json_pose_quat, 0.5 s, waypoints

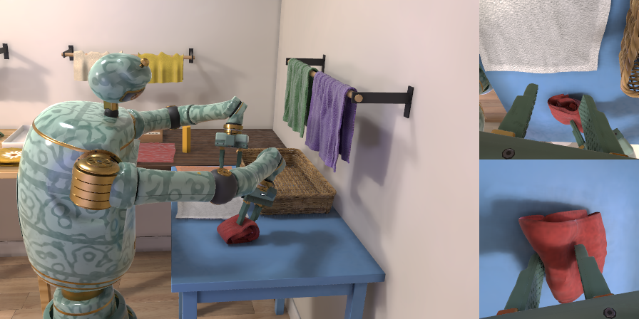R 500 49 53, -36 -14 -92, -85 -35 39, 35. L 471 252 161, -10 -33 -94, 95 -31 0, 47. Base. Camera 261 -1232 715, 15 93 -33, 99 -15 4
{"right": {"position": [0.500, 0.049, 0.053], "rotation": [0.161, 0.812, -0.549, -0.115], "gripper": 0.035}, "left": {"position": [0.471, 0.252, 0.161], "rotation": [0.104, 0.798, 0.577, -0.140], "gripper": 0.047}, "base": [0.000, 0.000, 0.000]}

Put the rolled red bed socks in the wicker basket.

{"right": {"position": [0.506, 0.050, 0.093], "rotation": [0.099, 0.816, -0.565, -0.074], "gripper": 0.055}, "left": {"position": [0.471, 0.251, 0.161]}}
